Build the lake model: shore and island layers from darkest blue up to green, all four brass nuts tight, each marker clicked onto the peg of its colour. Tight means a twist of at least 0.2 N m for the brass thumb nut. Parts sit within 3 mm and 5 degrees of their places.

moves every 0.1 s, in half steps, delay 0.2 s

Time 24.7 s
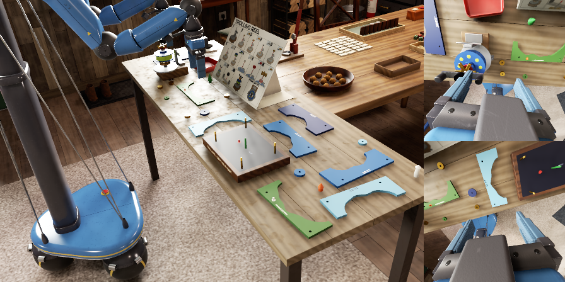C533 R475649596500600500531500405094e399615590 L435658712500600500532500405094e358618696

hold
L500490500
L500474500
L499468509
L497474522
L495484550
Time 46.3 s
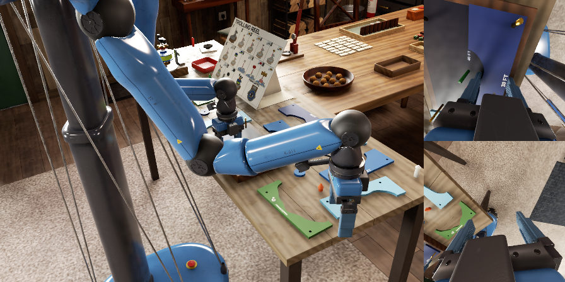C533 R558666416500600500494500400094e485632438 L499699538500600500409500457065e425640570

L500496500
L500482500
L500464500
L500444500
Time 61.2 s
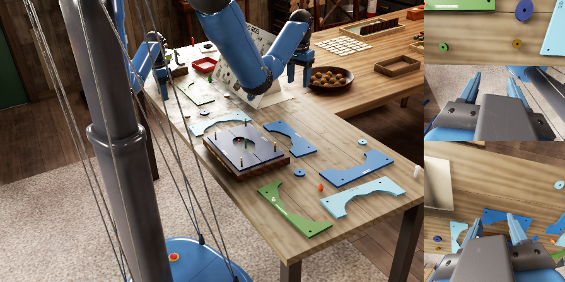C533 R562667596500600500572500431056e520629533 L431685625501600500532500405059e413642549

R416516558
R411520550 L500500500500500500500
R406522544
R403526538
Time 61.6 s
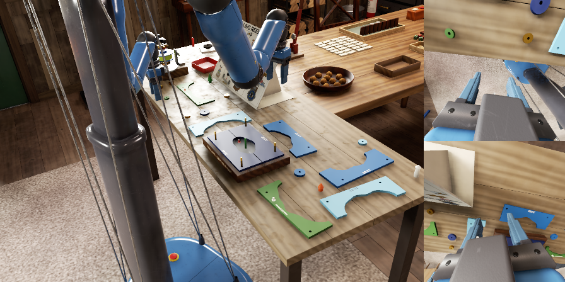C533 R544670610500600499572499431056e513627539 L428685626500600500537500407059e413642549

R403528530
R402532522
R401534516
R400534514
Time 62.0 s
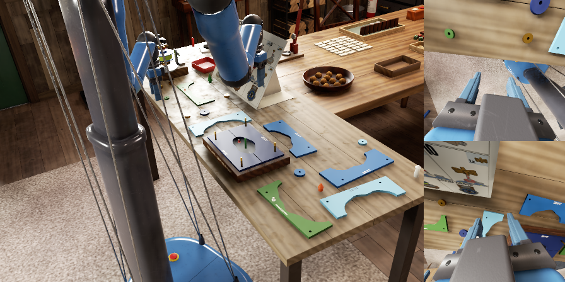C533 R522676618500600500572500431056e504627541 L428685626500600500537500407059e413642549

R402534512
R402534512
R402534512
R402536512
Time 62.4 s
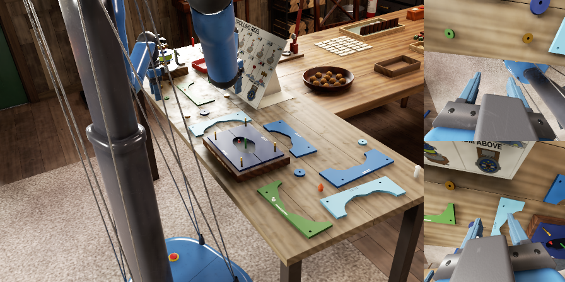C533 R500684621500600500572500431056e495627542 L428685626500600500537500407059e413642549

R407536511
R428534509
R452528506
R478518504
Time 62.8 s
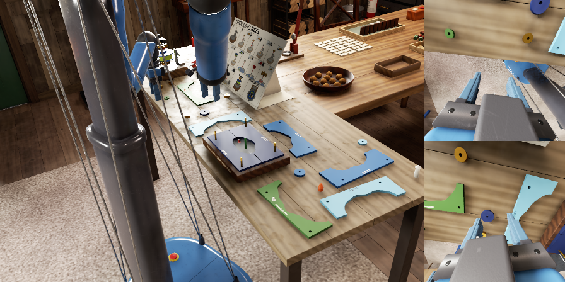C533 R478693624500600500572499431056e487625545 L428685626500600500537500407059e413642549

R494510501
R500504500
hold
hold
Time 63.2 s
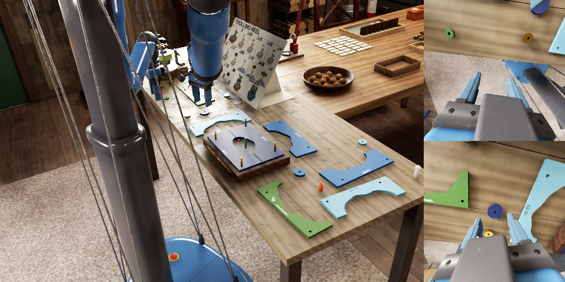C533 R475696624500600500572500431056e486623546 L428685626500600500537500407059e413642549

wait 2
R501514498
R503530499
R506540499
R504542501
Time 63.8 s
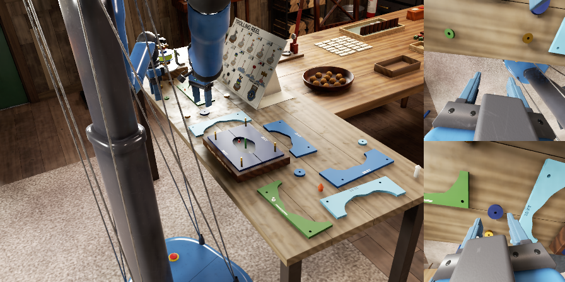C533 R475700624500600500572500431056e486623547 L428685625500600500537500407059e413642549

R501534498
R500520500
hold
hold
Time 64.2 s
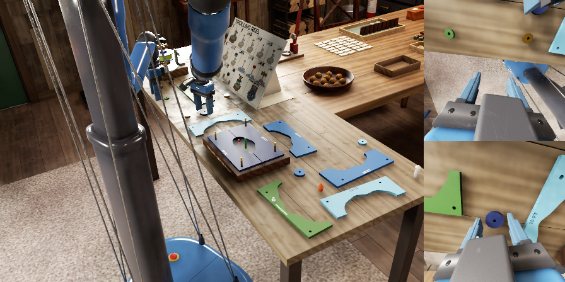C533 R475707624500600500572500431056e486621550 L428685626500600500537500407059e413642549

R501500498500500500460
R501500498500500500460
R500500500500500500460
hold
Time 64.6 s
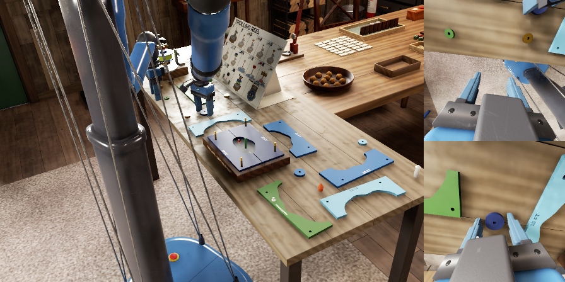C533 R475707624500600500572500431056e486621550 L428685625500600500537500407059e413642549

hold
R498498499500500500460
R498498499500500500490
R500500500500500500490
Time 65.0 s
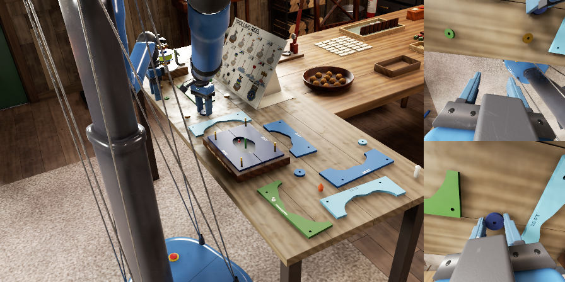C533 R475707624500600500572500431041e486621550 L428685626500600500537500407059e413642549

R500500500500500500490
hold
hold
R501500498
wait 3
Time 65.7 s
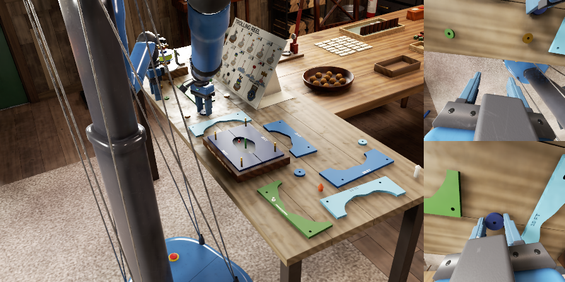C533 R475707624500600500572500431041e486621550 L428685626500600500537500407059e413642549

R501486498
R504472491
R516468470500504500500
R530470443500508500500
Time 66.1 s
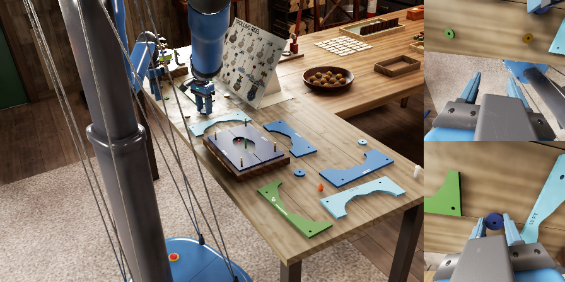C533 R476704623500600500572500431041e486623547 L428685626500600500537500407059e413642549

R539472423500510500500
R544474412498512499500
R546476410498512499500
R546476410498510499500
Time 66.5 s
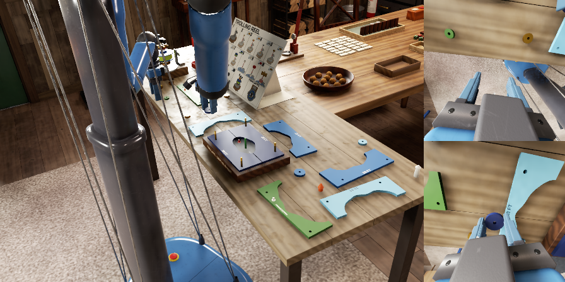C533 R484698608500600501567500426041e491635528 L428685625500600500537500407059e413642549

R544476412498510499500
R546478413497512501500
R547478411497512501500
R546476410500512500500
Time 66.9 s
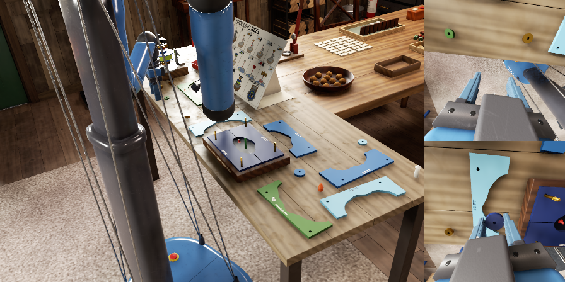C533 R494692588500600500560500420041e494642509 L428685626500600500537500407059e413642549

R546476410500512500500
R546478410498512499500
R546478410498512499500
R547476411498510499500
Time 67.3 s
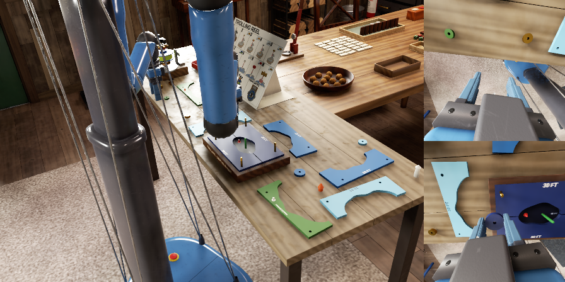C533 R505686566500600501552501415041e494644491 L428685625500600500537500407059e413642549

R546478413498510499500
R543484418498512499500
R534492434498510499500
R522500454
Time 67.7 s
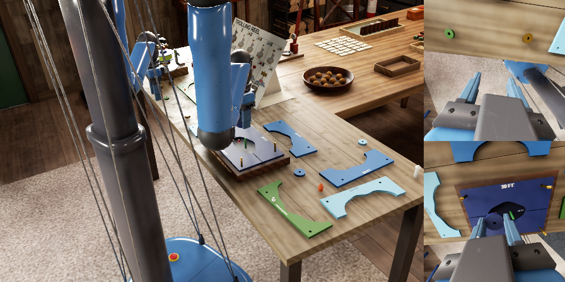C533 R515682548499600500545501411041e489642476 L428685625500600500537500407059e413642549

R513506478498502499500
R506508495
hold
hold
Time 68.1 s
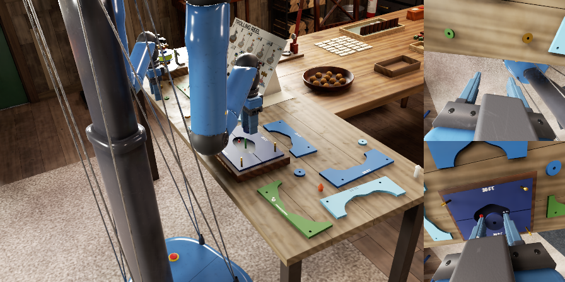C533 R517683544500600500544500410041e486642472 L428685625500600500537500407059e413642549

hold
hold
hold
R487508494
R478516490
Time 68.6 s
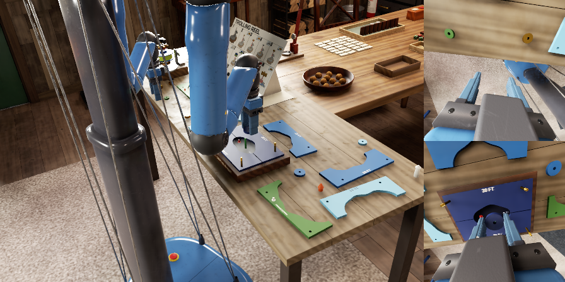C533 R517683544500600500543500410041e486642472 L428685625500600500537500407059e413642549

R481518489
R486518493
R492516497
R498514499
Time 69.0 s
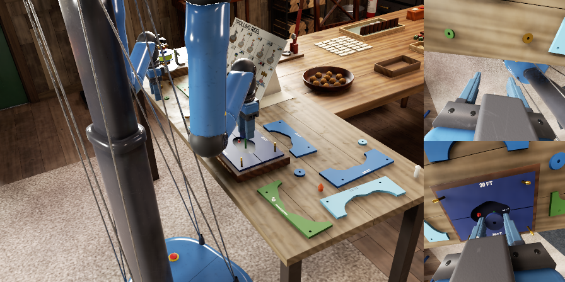C533 R513687542500600500543500410041e486641468 L428685625500600500537500407059e413642549

R500516500
R500518500
R500522500
R500524500
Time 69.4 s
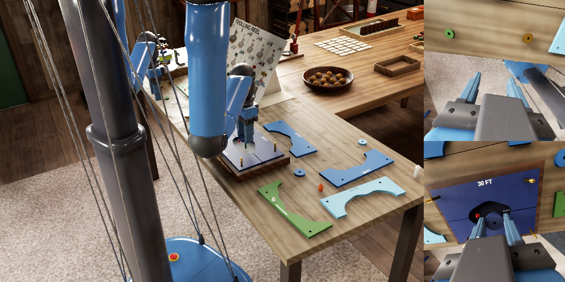C533 R513691542500600500544500410041e486640467 L428685626500600500537500407059e413642549

R498526499
R500526500
R500524500
R500520500
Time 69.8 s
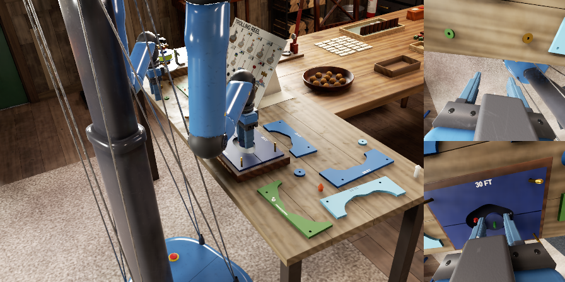C533 R513696542500600499544500410041e485640467 L428685625500600500537500407059e413642549

hold
hold
hold
R500500500500500500514
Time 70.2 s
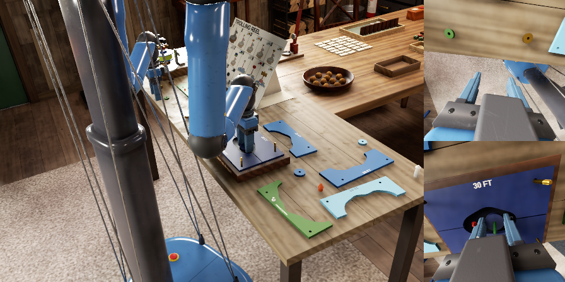C533 R513699542500600500544500410041e485640467 L428685625500600500537500407059e413642549

R500500500500500500509
hold
hold
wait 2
R500492500
